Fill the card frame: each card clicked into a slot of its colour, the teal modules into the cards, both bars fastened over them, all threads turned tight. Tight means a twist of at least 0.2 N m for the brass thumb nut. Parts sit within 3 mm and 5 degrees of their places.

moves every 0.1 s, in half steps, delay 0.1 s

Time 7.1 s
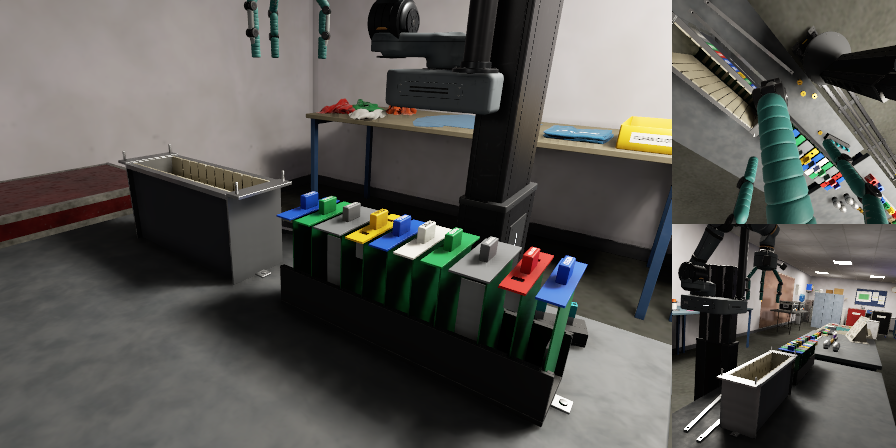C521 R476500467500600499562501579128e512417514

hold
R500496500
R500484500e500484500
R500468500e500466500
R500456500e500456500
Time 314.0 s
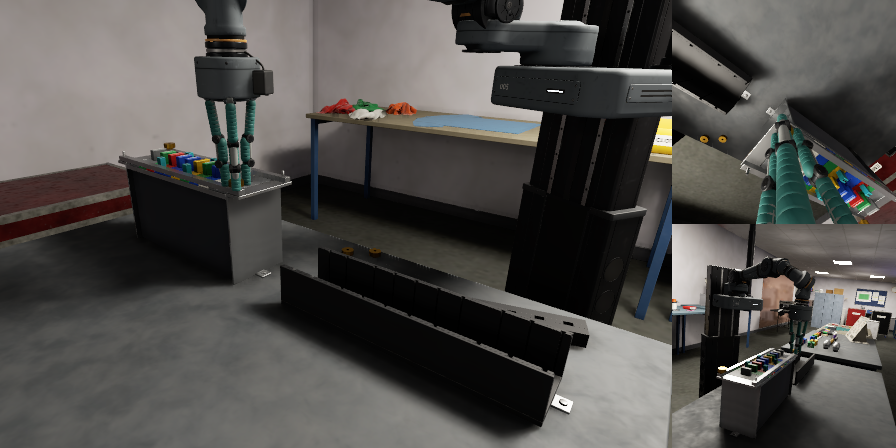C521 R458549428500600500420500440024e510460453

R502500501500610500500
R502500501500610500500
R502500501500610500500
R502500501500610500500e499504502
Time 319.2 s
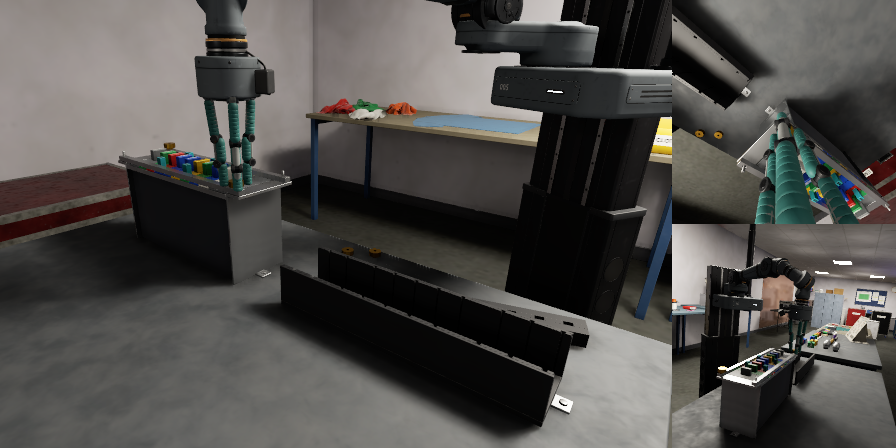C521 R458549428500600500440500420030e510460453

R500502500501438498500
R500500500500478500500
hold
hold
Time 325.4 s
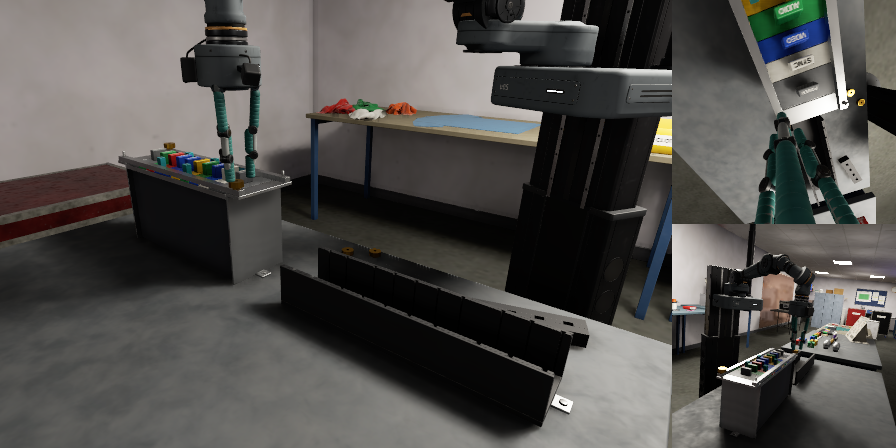C521 R459543428500600500525500597031e511455452

R501480498
hold
R499500502
hold
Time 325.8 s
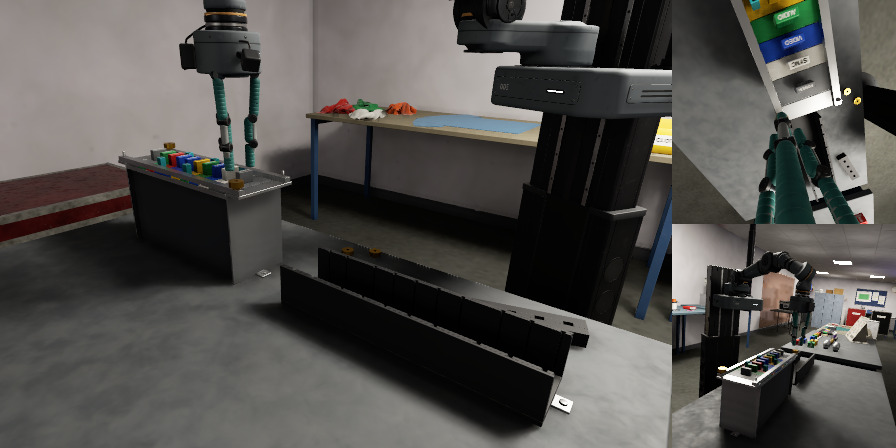C521 R459540428500600500525500597031e511454452

hold
B496507500
B489520500
B481533500
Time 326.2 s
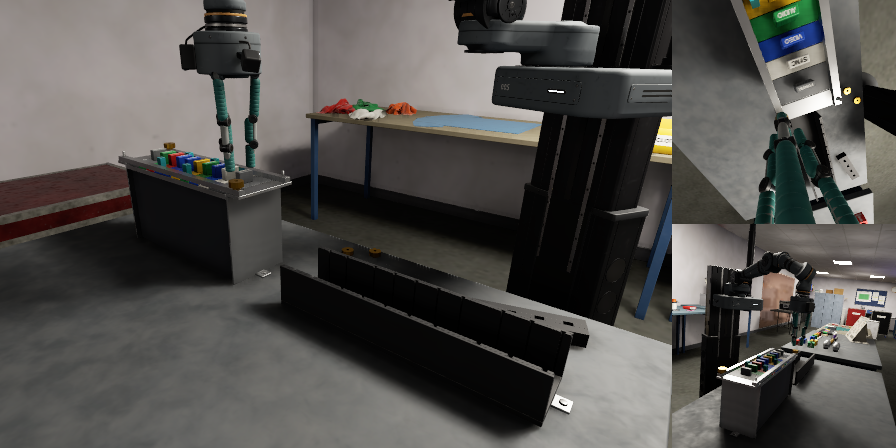C521 R460540427500600500525500597031e512454451

B475542499
B472547499
B473546500
B476540500
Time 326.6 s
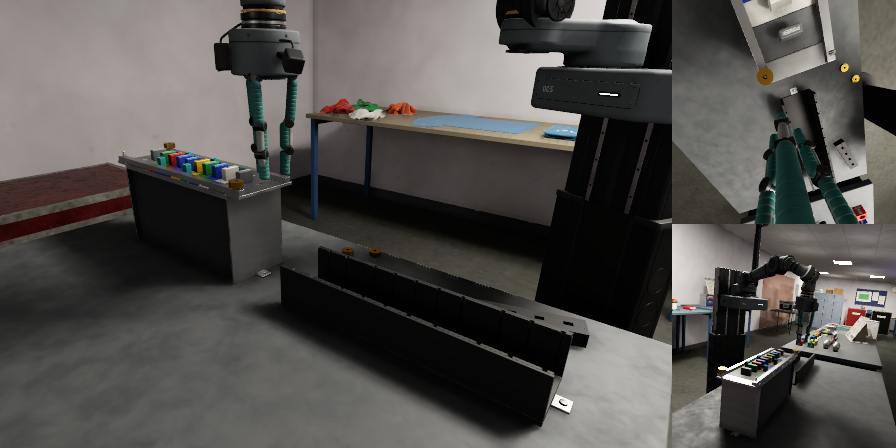C521 R480540411500600500525500597031e532454436

B482529499
B490517499
hold
hold
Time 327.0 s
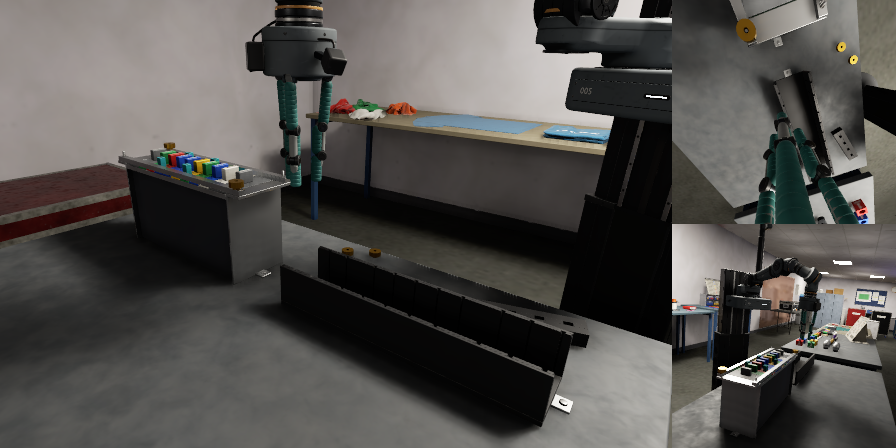C521 R488540405500600500525500597031e540454430

hold
hold
hold
hold
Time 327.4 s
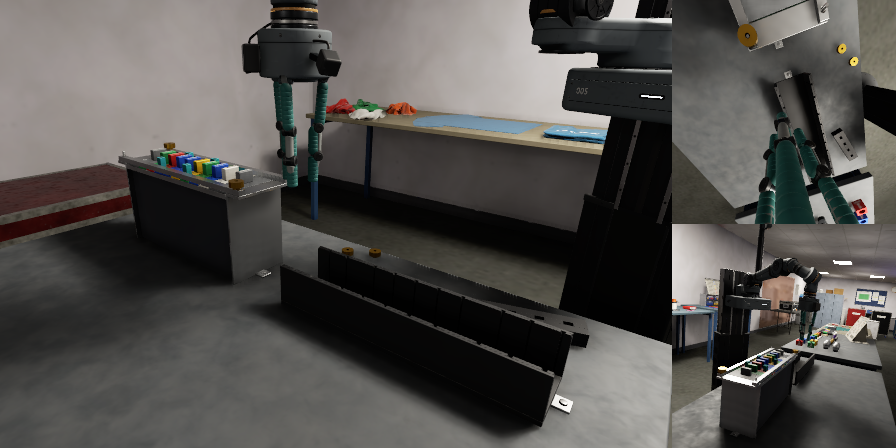C521 R487540406500600500525500597031e539454430

hold
hold
hold
hold
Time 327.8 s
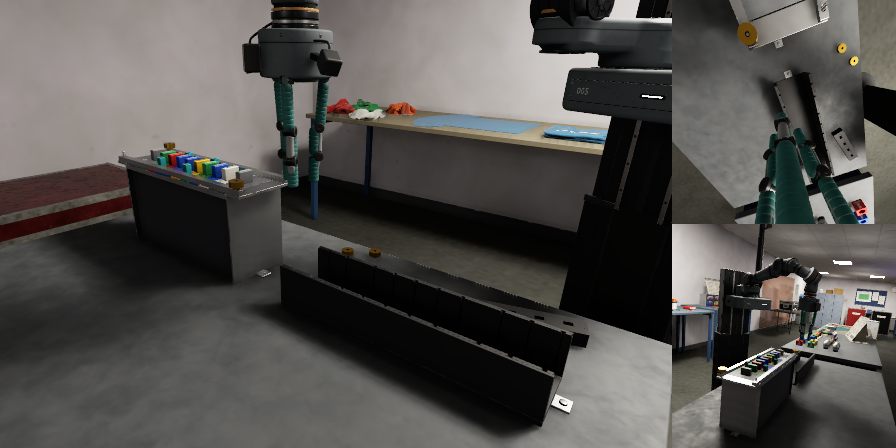C521 R487540406500600500525500597031e539454430

R515500523500490500511
R533500550500480500500
R548498575500472500500
R559498585498466499500
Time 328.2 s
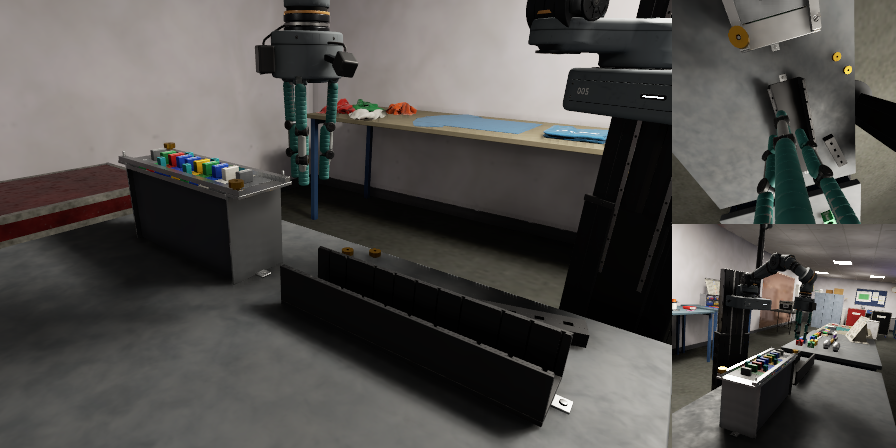C521 R492540413500600500515500599040e541448434

R562500586499464497500
R562500588499464497500
R562500588499464497500
R563500589501464498500
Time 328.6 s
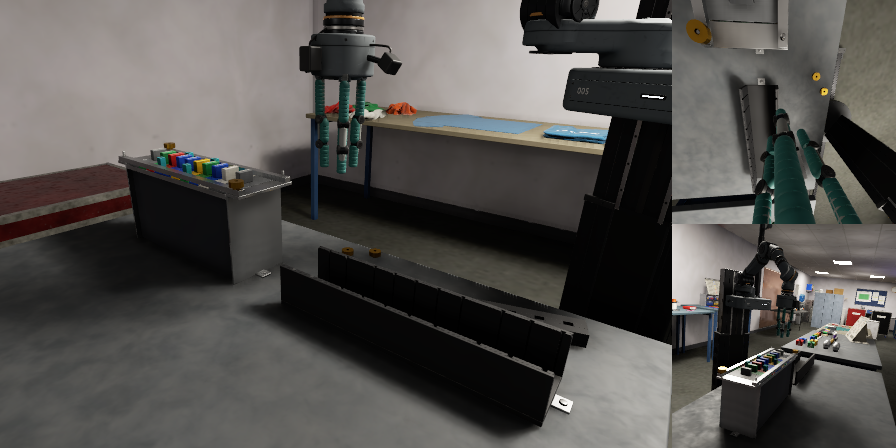C521 R506540435499600499484500599042e551432453

R562500588502464496500
R561502585502464496500
R553508577499464497500
R547518568499464497500
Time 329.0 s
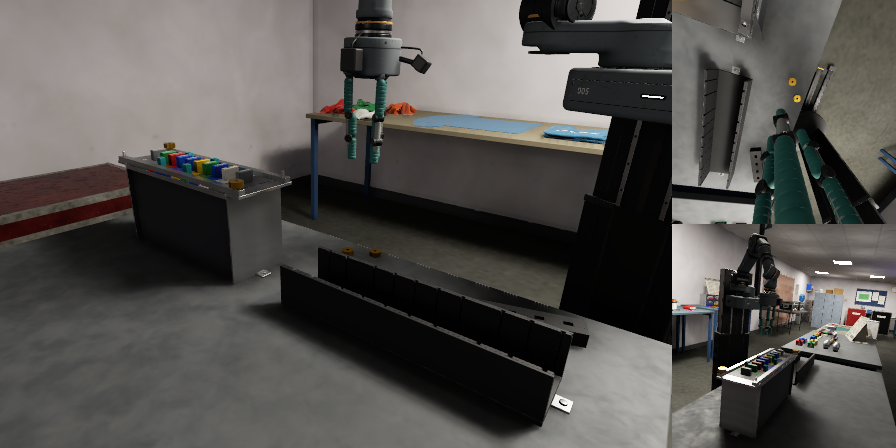C521 R517541452499600500460500592042e556426463

R538544554501468498500
R528572538501472498500
R516592521501476498500e465556507
R506602510501478498500e456574499
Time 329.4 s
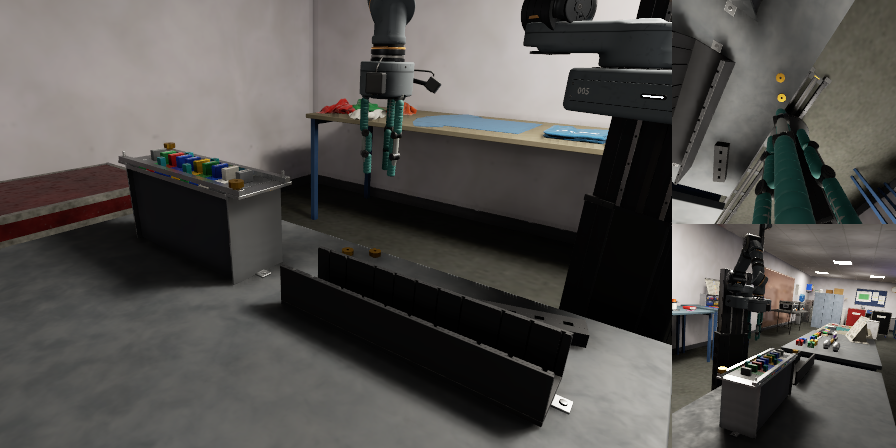C521 R524556463500600500438500579042e554431471

R501604503500478500500
R500600500500480500500
R501590498499486502500
R499574497499492502500
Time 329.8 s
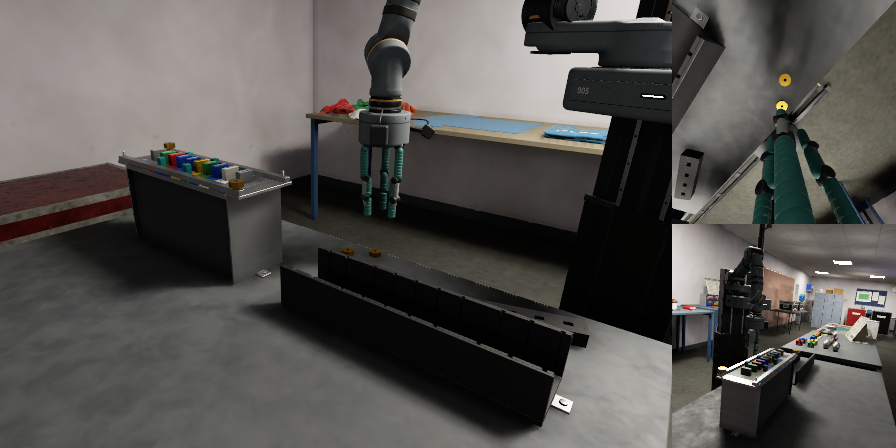C521 R525575463501600500428501569042e546445469

R500552500
R499532502
R500516500
R498506499
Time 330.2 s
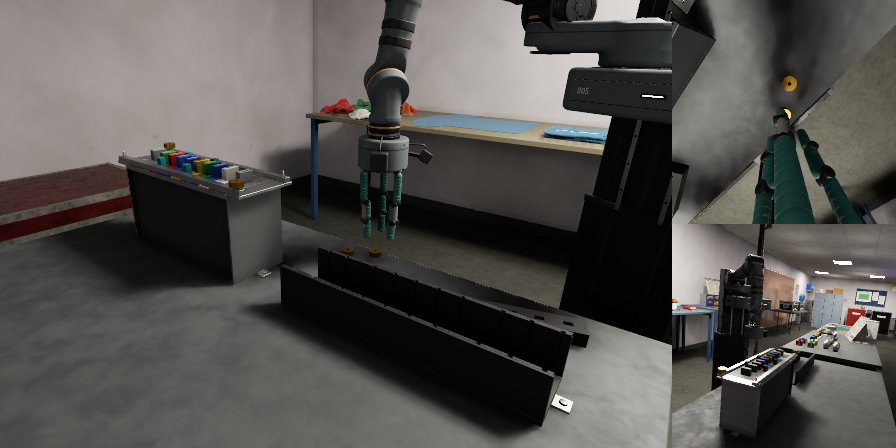C521 R525586463501600500426500568042e542456468

hold
R500500500
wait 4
R498502499
hold
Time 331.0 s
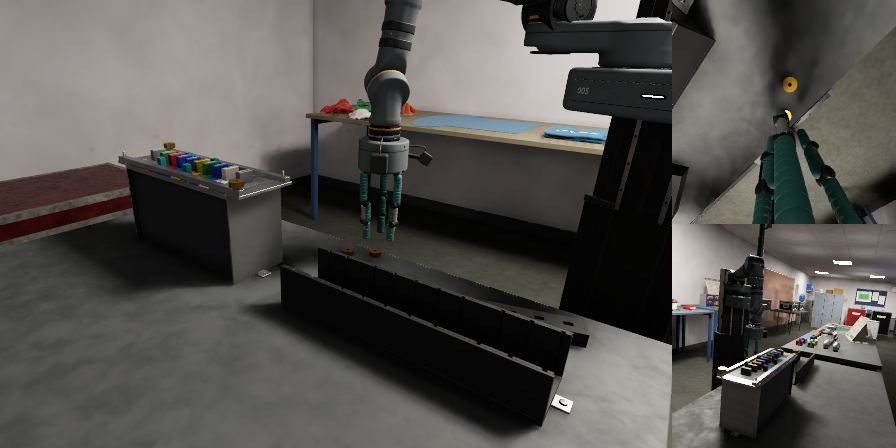C521 R525586463500600500427500568042e542456468

hold
hold
R495524502500500500494
R492548503
R493554501
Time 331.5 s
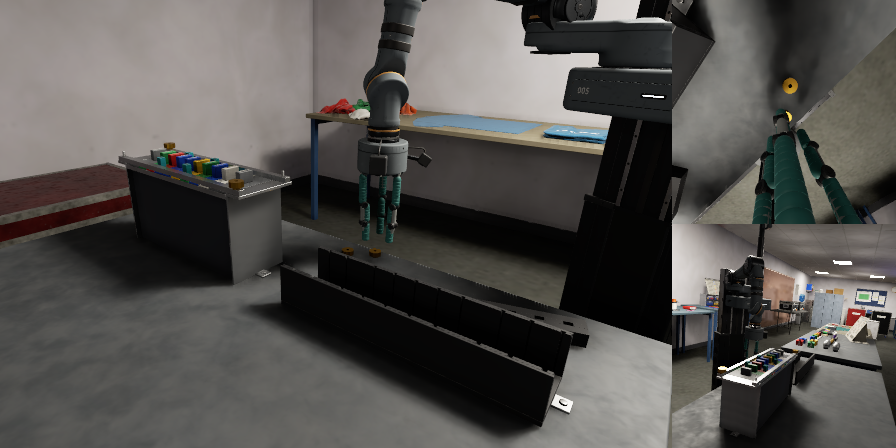C521 R524588463500600500427500568041e541459468

R496544500
R499524502
hold
R500500500
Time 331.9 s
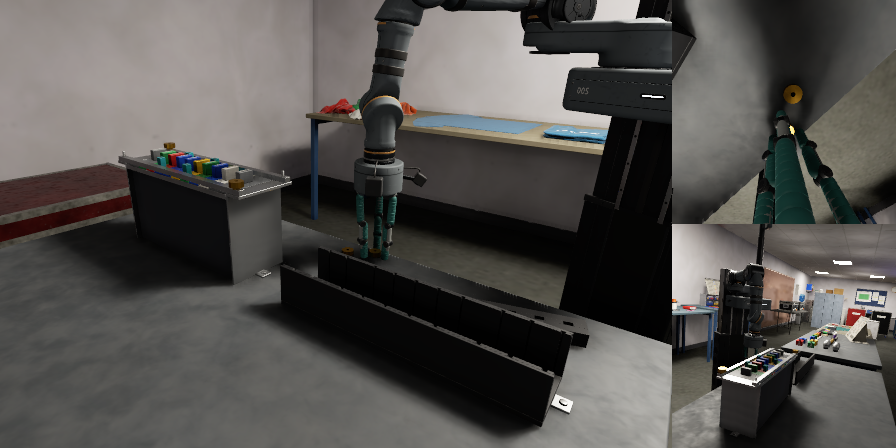C521 R523598463500600500427500568036e539468468

R501500498500500500464
hold
R500500500
hold
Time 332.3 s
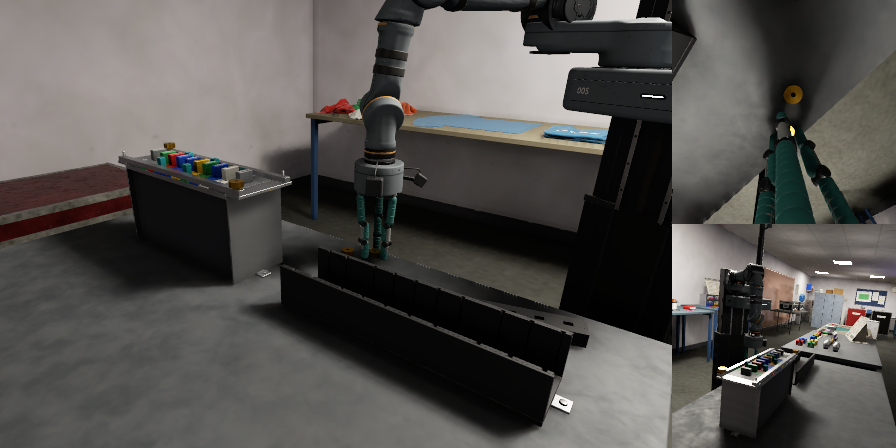C521 R523598463500600500427500568025e539468467

hold
hold
hold
hold
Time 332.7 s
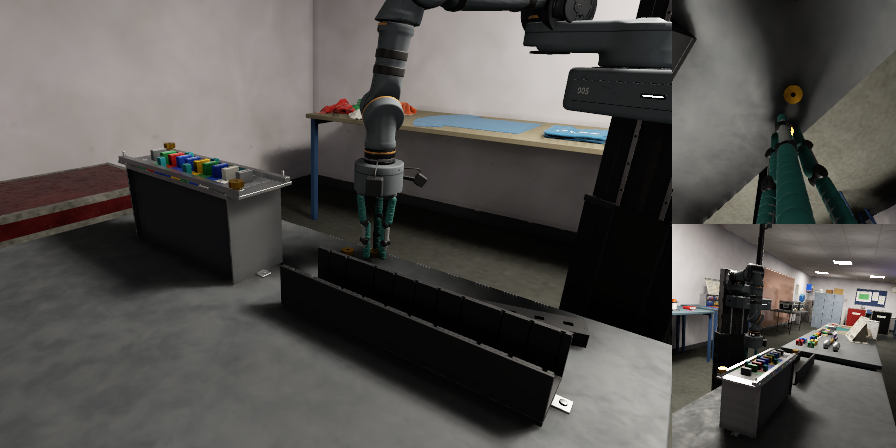C521 R523598463500600500427500568024e539468468

R500496500
R500478500500498500500
R500454500500494500500
R500428500500484500500
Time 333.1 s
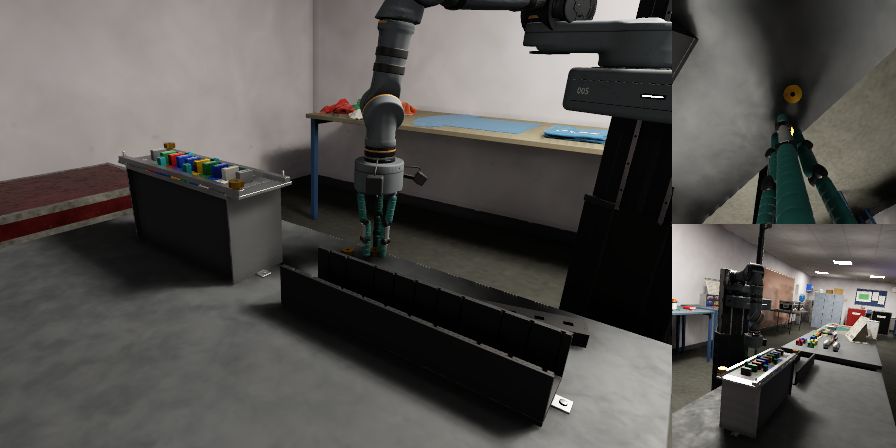C521 R523594463500600500426500567023e540463468

R500410500500472500500
R500400500501466498500
R500398500501464498500
R500396500501464498500
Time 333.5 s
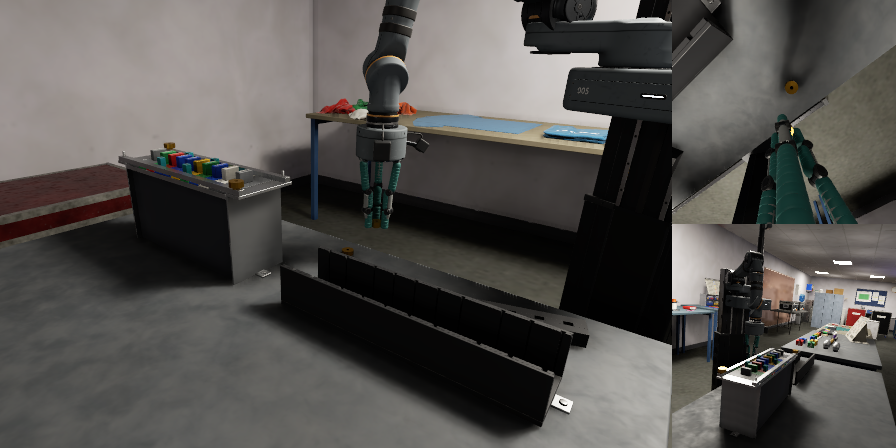C521 R523577463499600500415499553023e544449469

R500396500501464498500
R500396500501464498500
R498398499501464498500
R496400498499464497500
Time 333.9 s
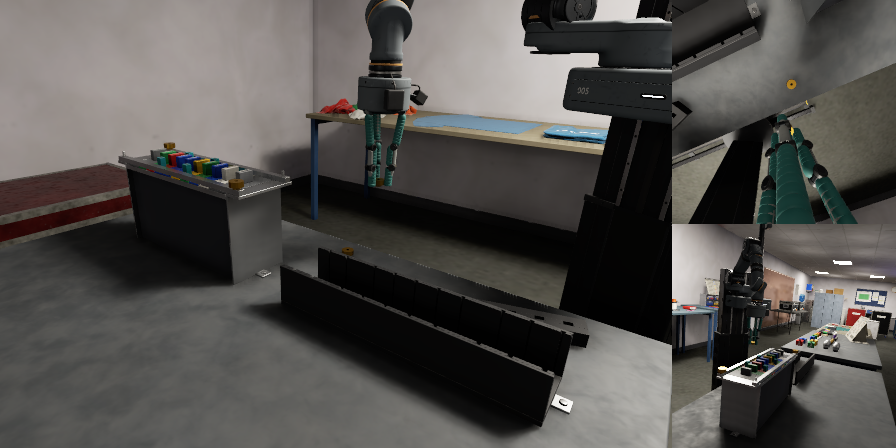C521 R523554463499600500404499528023e554431471

R492408498499464497500
R478428494501464498500
R462450490501464498500
R447474485501464498500
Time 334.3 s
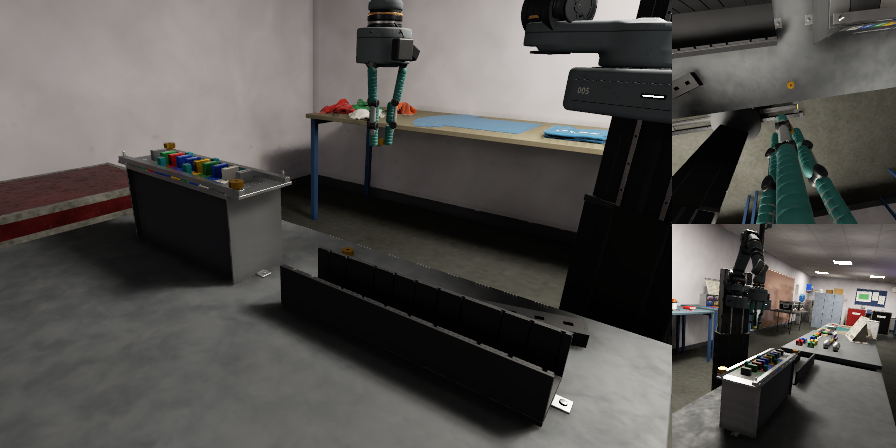C521 R521534463500600500400500501023e563421473

R437490483500464500500
R431498482502464501500
R431500482499464502500
R431502482499464502500
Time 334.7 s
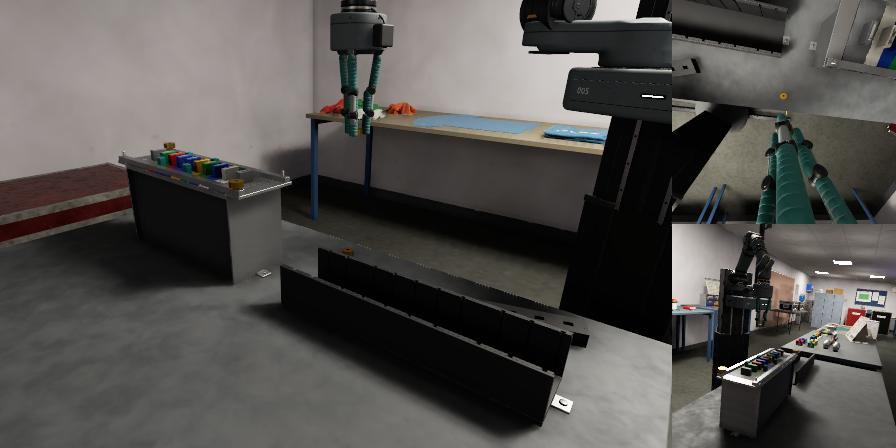C521 R508531459501600500403501474023e556425470

R428500483499464502500
R428500483501464503500
R431502482501464503500
R433502483501464503500
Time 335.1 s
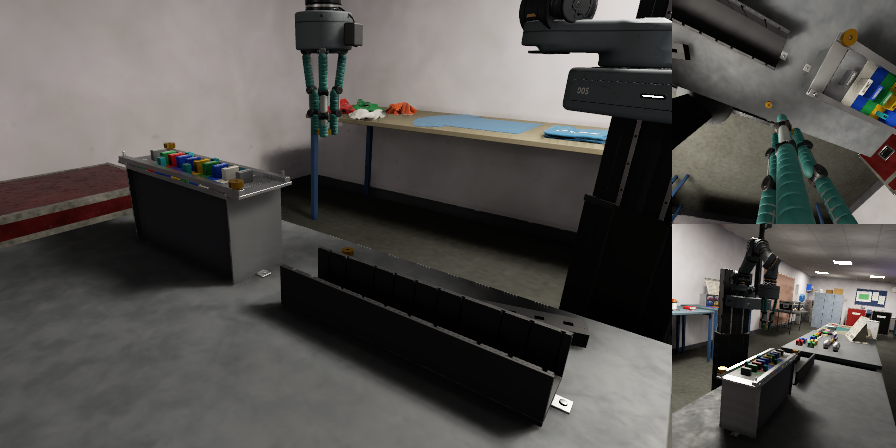C521 R493531455501600500414501449023e546435465

R435500484499466502500
R449502486499470502500
R462506490501476503500
R472514493501486503500
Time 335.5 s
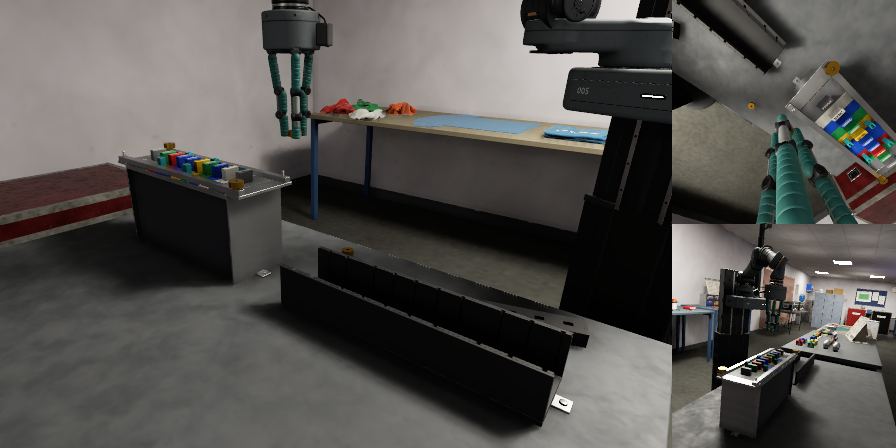C521 R480531451501600500430501428023e537448460

R480522495
R487520498
R494512499
R498504499
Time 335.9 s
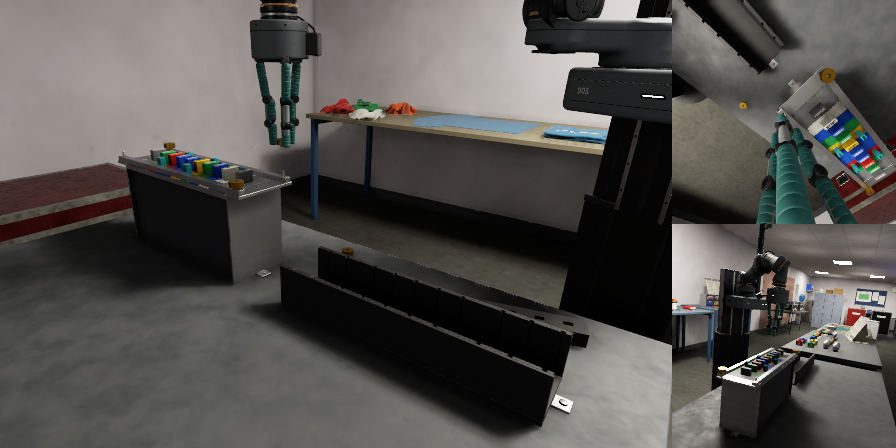C521 R476535450500600500435501424023e534455458

R500502500
hold
hold
hold
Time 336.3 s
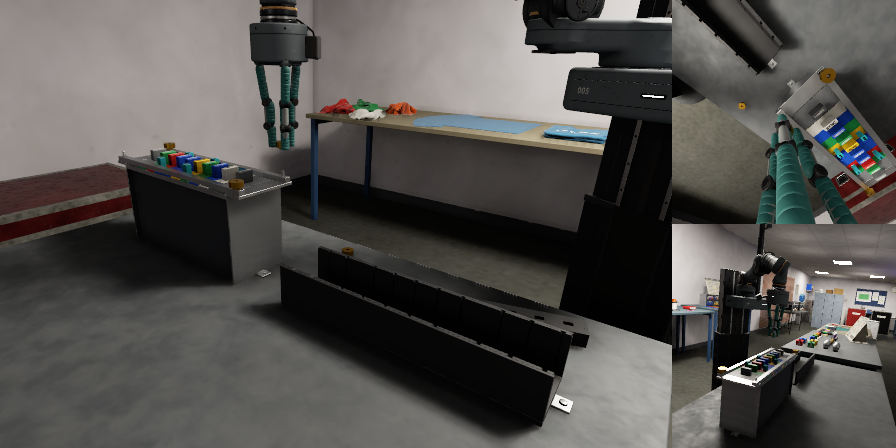C521 R476536450500600500435500424023e534455458

R500518500
R499536502
R497542501
R497534501
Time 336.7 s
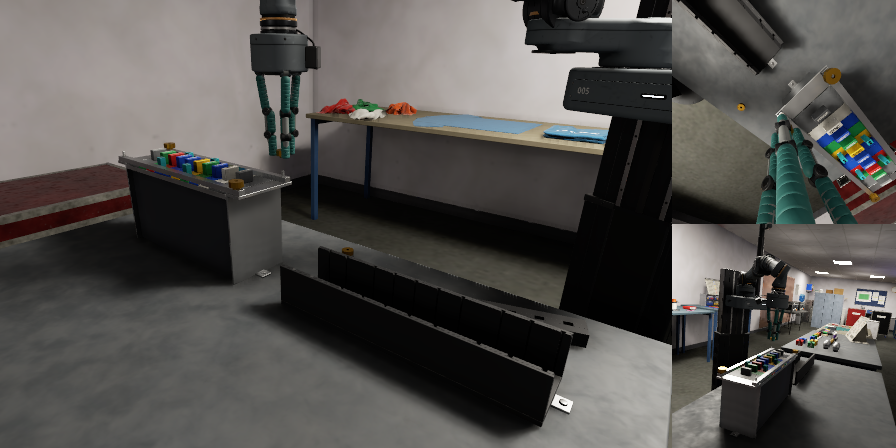C521 R476542450500600500435500424023e533459458

R499528502
R500524500
R500522500
R500520500
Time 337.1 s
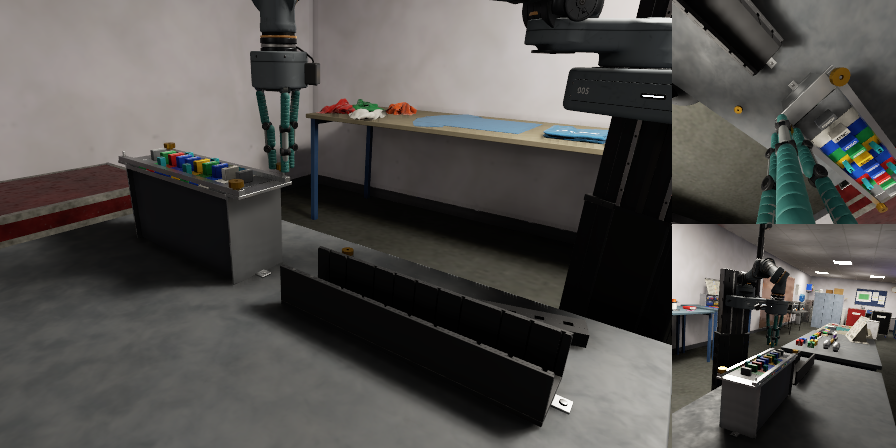C521 R475548450500600500435500424023e532461458

R500512500
hold
hold
R500508500500502500500
R500506500500512500500
